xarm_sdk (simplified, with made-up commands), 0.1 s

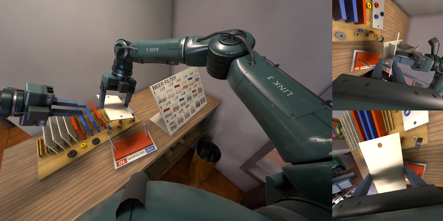R 501 113 217, -15 42 -89, 41 -79 -45, 87. L 453 212 252, 43 -67 -61, 17 -60 78, 25. Base. Camera 111 -17 503, 73 -16 -67, -21 -98 0
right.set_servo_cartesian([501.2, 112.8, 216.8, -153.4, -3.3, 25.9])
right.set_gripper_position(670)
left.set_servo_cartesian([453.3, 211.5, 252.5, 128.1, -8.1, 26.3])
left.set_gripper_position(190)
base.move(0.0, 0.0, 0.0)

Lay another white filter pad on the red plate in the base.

right.set_servo_cartesian([491.5, 108.4, 210.6, -156.6, -5.2, 35.3])
right.set_gripper_position(609)
left.set_servo_cartesian([476.6, 222.2, 229.4, 137.5, -9.4, 27.7])
base.move(-0.1, 0.0, 0.0)
